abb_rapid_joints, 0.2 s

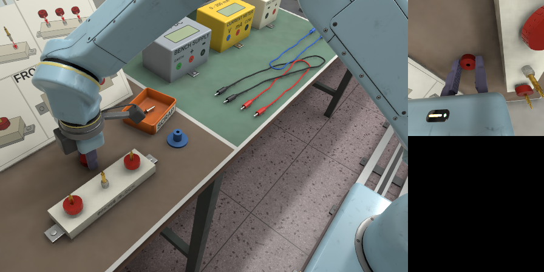R joints -8 49 23 91 -38 52 -53, 585 222 15, 0 1 -100, -99 16 0, 26. Torso joints 462. Camera 232 410 490, 37 -58 -72, -78 -62 11
MoveAbsJ [-8.5,49.3,22.7,90.7,-37.5,52.0,-53.2], vmax, fine, tool0;
g_MoveTo 26.3;
Set_torso [462.4];

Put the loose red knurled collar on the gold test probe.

MoveAbsJ [-8.3,47.8,23.2,90.5,-37.3,54.1,-54.3], vmax, fine, tool0;
g_MoveTo 9.0;
